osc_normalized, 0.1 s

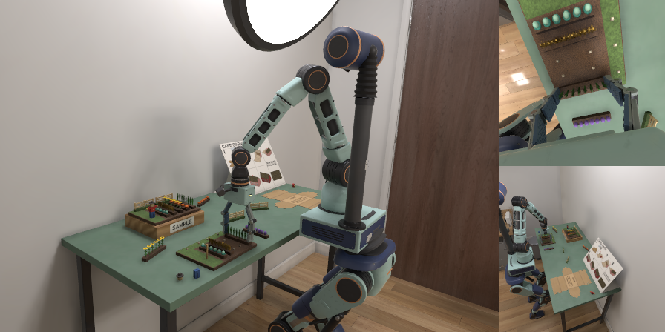R 269 304 41, 0 1 -100, 100 3 0, 99. Base. Camera -481 1224 554, 60 -77 -22, -79 -62 3

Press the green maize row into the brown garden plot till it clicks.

[0.000, 0.000, -0.003, -0.002, 0.005, -0.001, -0.66, 0.000, 0.000, 0.000]
